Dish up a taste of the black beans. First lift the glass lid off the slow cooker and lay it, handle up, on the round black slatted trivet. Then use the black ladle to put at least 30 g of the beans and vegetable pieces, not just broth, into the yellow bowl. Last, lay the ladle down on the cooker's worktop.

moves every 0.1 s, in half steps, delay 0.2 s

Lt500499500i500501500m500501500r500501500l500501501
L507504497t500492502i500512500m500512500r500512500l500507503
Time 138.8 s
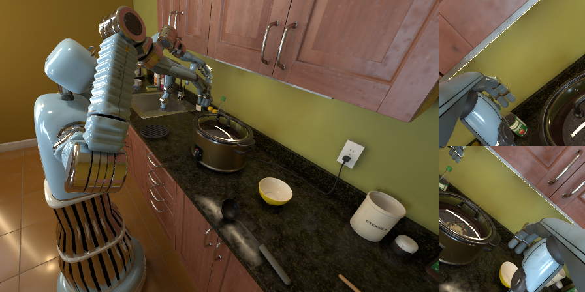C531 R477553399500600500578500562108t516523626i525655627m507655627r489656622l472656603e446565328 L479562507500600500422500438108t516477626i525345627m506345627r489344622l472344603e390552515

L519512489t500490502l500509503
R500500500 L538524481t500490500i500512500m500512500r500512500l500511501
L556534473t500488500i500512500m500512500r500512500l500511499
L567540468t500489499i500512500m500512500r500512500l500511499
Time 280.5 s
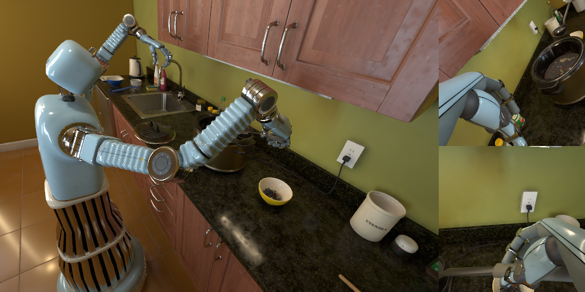C531 R552577406471583548595519524011t517574626i525605627m506597625r489597622l473599605e476582358 L417557557500600500401500511045t516442627i525380627m506379627r489379623l473376606e339564535

R526500440498522501500
R527506442500522500500
R526512445499520498500
R525520448497516499500
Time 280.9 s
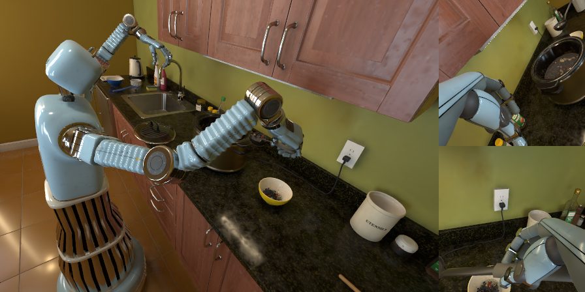C531 R558577393480584551598519506011t517574626i525605627m506597625r489597622l473599605e474580355 L417557557500600500401500511045t516442627i525380627m506379627r489379623l473376606e339564535

R525528452500512500500
R524536459500510500500
R522538466500508500500
R519544470500506500500
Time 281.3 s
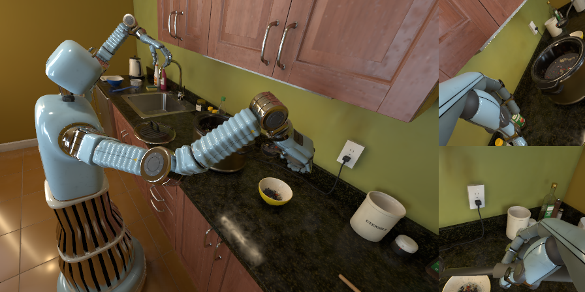C531 R565581381487585552598519494011t517574626i525605627m506597625r489597622l473599605e473580353 L417557557500600500401500511045t516442627i525380627m506379627r489379623l473376606e339564535

R518548472
R518550472
R517554475502502499500
R517554475
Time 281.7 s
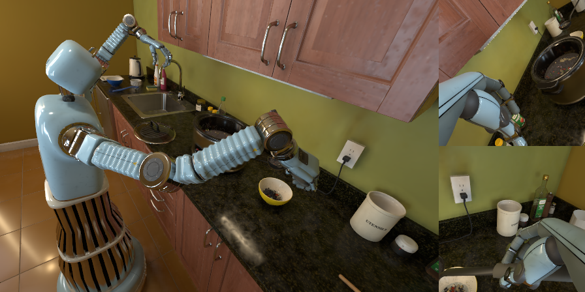C531 R570591374489585552598519490011t517574626i525605627m506597625r489597622l473599605e473584351 L417557557500600500401500511045t516442627i525380627m506379627r489379623l473376606e339564535

R517554475
R516552478
R515548480
R511536484
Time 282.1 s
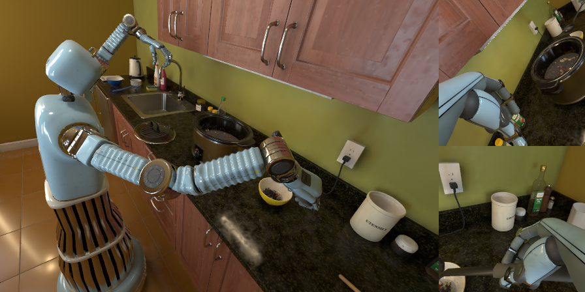C531 R574604368489585552598519489011t517574626i525605627m506597625r489597622l473599605e473589350 L417557557500600500401500511045t516442627i525380627m506379627r489379623l473376606e339564535

R507524490
R504512494
hold
hold
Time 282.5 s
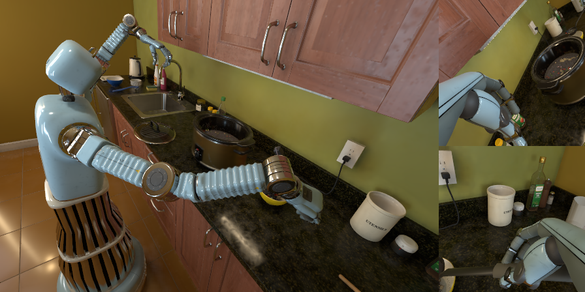C531 R577613365489585552598519489011t517574626i525605627m506597625r489597622l473599605e474592351 L417557557500600500401500511045t516442627i525380627m506379627r489379623l473376606e339564535

hold
hold
hold
hold
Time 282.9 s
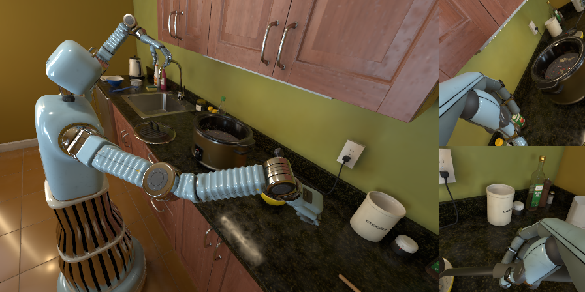C531 R577613365489585552598519489011t517574626i525605627m506597625r489597622l473599605e474592352 L417557557500600500401500511045t516442627i525380627m506379627r489379623l473376606e339564535

hold
hold
hold
hold
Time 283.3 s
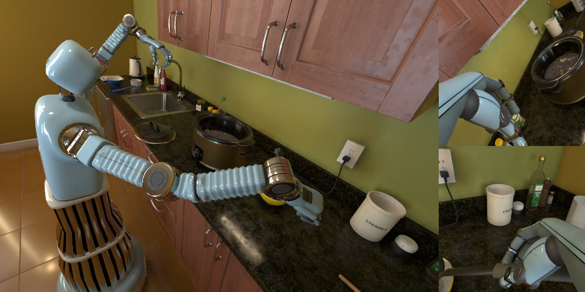C531 R577613365489585552598519489011t517574626i525605627m506597625r489597622l473599605e474592352 L417557557500600500401500511045t516442627i525380627m506379627r489379623l473376606e339564535

hold
R502490505496496495500
R507480510488492492500
R511468519481488491500
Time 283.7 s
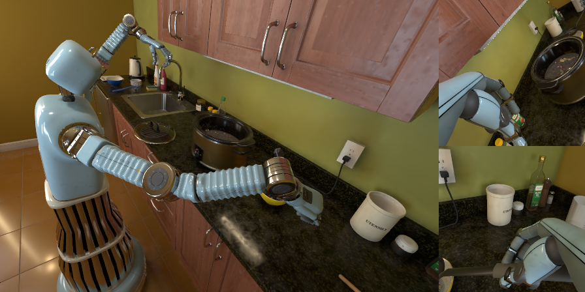C531 R577613365489585552598519489011t517574626i525605627m506597625r489597622l473599605e474592352 L417557557500600500401500511045t516442627i525380627m506379627r489379623l473376606e339564535

R512462527475486489500
R512460532472484486500
R511462535472482486500
R510464537474482485500e506484513
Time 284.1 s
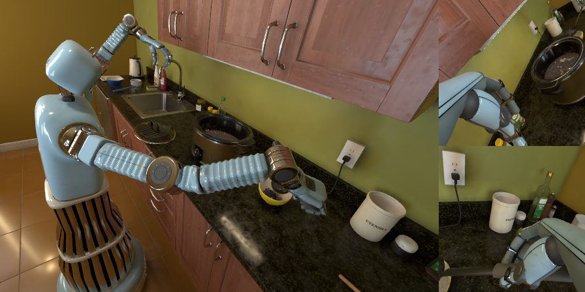C531 R579608368492592538599511495011t517574626i525605627m506597625r489597622l473599605e476588356 L417557557500600500401500511045t516442627i525380627m506379627r489379623l473376606e339564535

R506464539474484485500
R502466540472484486500
R501470543472482486500
R500474546474482485500
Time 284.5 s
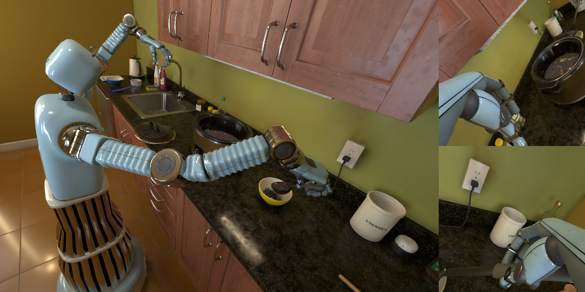C531 R582600375499599516600500507011t517574626i525605627m506597625r489597622l473599605e477585359 L417557557500600500401500511045t516442627i525380627m506379627r489379623l473376606e339564535

R496476545474484485500
R490478546474484485500
R485480546473484483500
R478484545474486481500
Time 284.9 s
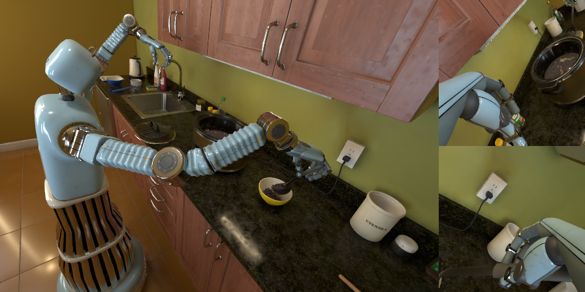C531 R582595384509599494597492521011t517574626i525605627m506597625r489597622l473599605e477585360 L417557557500600500401500511045t516442627i525380627m506379627r489379623l473376606e339564535

R468488542477486477500
R463490540479484477500
R460494539479486477500
R459498540479486477500
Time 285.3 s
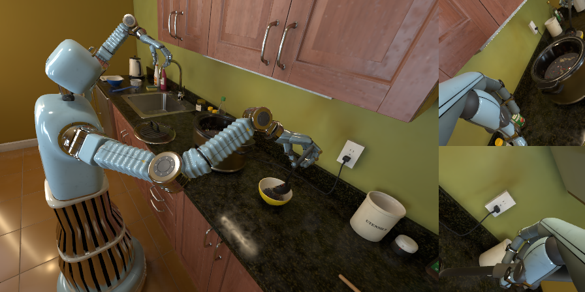C531 R578591393526593475592483534011t517574626i525605627m506598625r489597622l473599605e475588355 L417557558500600500401500511045t516442627i525380627m506379627r489379623l473376606e339564535

R456502539479486477500
R457504536479486477500
R458508534479486477500
R456512534479486477500
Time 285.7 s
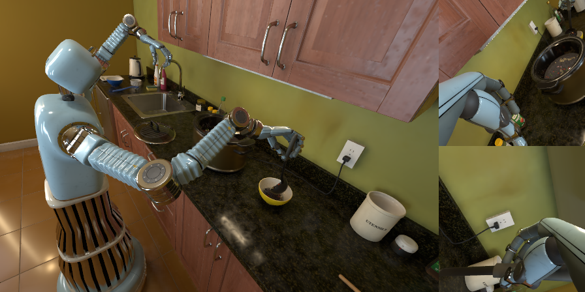C531 R570590402546581464584473548011t517574626i525605627m506598625r489597622l473599605e471588347 L417557558500600500401500511045t516442627i525380627m506379627r489379623l473376606e339564535

R456514530479486477500
R457516526480486474500e481490478
R455518522482486473500e478486475
R457520517484486472500e479490477
